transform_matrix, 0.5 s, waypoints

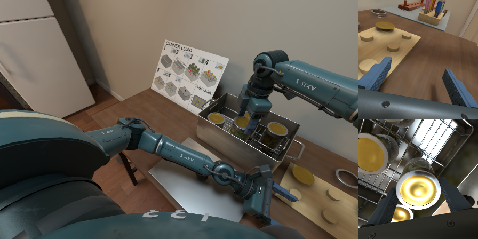R 539 63 155, 0 1 -100, -83 -56 0, 70. L 366 -140 56, 9 -96 -26, -100 -9 -1, 88. Base. Head 33 43. Camera 99 46 521, 61 40 -68, 55 -83 0
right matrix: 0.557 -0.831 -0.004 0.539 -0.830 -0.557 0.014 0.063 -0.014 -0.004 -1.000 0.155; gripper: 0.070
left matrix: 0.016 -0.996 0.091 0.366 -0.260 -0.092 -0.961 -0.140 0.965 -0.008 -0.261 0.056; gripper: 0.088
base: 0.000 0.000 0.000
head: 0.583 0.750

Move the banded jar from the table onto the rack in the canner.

right matrix: 0.557 -0.830 -0.004 0.538 -0.830 -0.557 0.014 0.063 -0.014 -0.004 -1.000 0.118; gripper: 0.061
left matrix: 0.016 -0.996 0.091 0.365 -0.260 -0.091 -0.961 -0.140 0.965 -0.008 -0.261 0.057
head: 0.580 0.750
